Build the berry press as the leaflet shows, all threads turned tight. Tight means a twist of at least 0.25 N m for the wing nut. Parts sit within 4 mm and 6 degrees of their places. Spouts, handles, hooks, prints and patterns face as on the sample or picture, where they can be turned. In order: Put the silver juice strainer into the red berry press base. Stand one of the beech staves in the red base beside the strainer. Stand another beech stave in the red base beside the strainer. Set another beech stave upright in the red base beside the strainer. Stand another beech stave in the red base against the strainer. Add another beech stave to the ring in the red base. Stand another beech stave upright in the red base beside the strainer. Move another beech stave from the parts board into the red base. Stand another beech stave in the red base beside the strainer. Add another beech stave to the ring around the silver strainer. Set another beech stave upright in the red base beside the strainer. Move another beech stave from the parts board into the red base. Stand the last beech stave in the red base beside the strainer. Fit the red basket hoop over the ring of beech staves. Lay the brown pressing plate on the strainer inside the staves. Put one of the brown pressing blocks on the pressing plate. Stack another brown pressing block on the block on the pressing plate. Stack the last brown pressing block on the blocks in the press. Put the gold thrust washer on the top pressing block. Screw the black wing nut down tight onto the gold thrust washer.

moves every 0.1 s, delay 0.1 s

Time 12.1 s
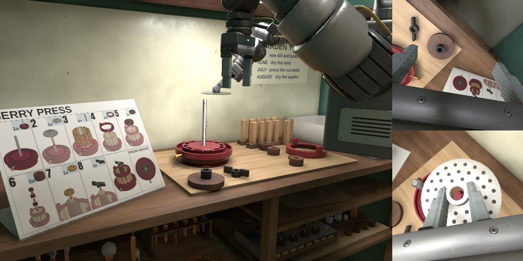C512 R517520558432573503504499600027e619469584 L525510452500600500446500416110e498435395

R491499485
R483499473
R477500463499500500500
R477501463e465490484
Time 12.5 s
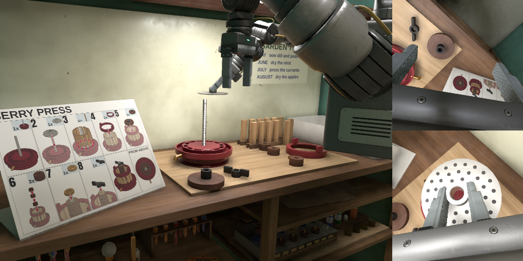C512 R512520550432573503504500600027e613468581 L525510452500600500446500416110e498435395

R482502470e472491485
R490506483
R496510493
R500512499
